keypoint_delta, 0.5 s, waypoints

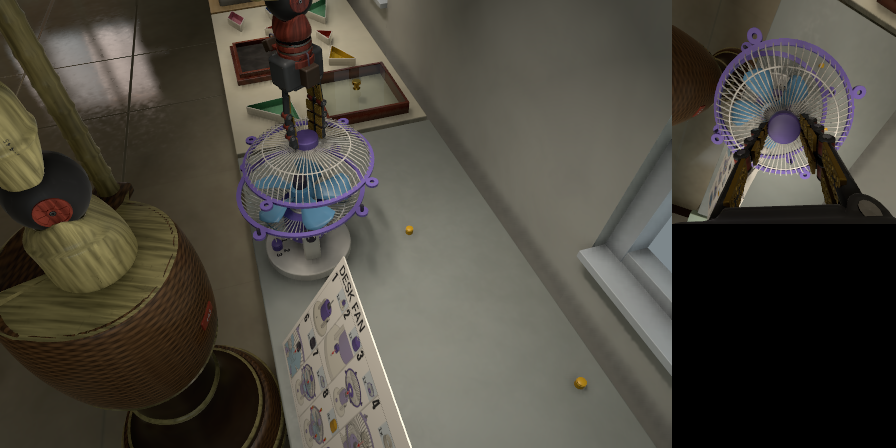R -92 573 768, 0 100 -1, 73 1 69, 51. Base. Camera 1684, -3 75 66, 100 5 0

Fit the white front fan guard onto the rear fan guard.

R478532473509500510490500492 B500500500
